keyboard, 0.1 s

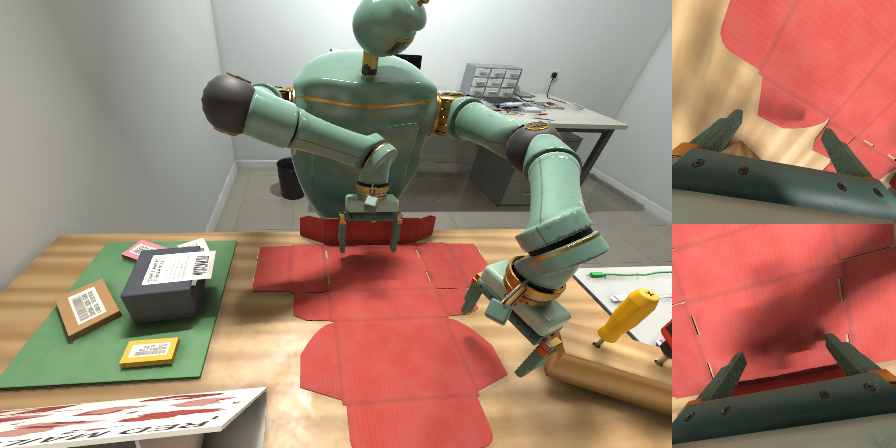R 100 458 543, 3 97 -24, -100 0 -9, 110. L 284 430 296, 0 100 5, -40 -4 91, 110. Base. Camera 498, 3 59 81, 100 -5 0

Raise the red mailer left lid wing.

R> d1 f9 w2 L> d2 f13 w2 e3
